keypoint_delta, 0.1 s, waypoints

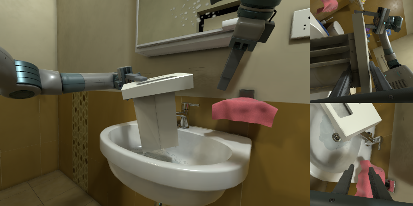R 199 -37 419, 1 77 64, 44 -58 68, 42. L -37 -7 473, 55 12 -83, -17 -95 -25, 45. Camera 299, 0 9 100, 100 -4 0

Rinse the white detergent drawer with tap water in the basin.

R500500499 L492508520527469528518455500
